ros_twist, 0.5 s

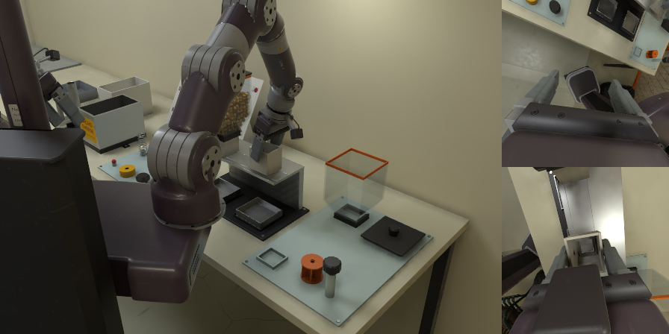R 504 -284 201, 19 26 -95, 79 -62 -1, 62. L 368 190 338, 17 -40 -90, -49 -83 27, 94. Base. Camera -637 -394 792, 87 11 -49, 12 -99 -2

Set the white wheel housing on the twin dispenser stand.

right_twist: {linear: {x: 0.000, y: 0.001, z: -0.010}, angular: {x: 0.00, y: 0.00, z: 0.00}}
right_gripper: {position: 0.052}
left_twist: {linear: {x: 0.000, y: 0.000, z: 0.000}, angular: {x: 0.00, y: 0.00, z: 0.00}}
left_gripper: {position: 0.094}
cmd_vel: {linear: {x: 0.000, y: 0.000}, angular: {z: 0.000}}
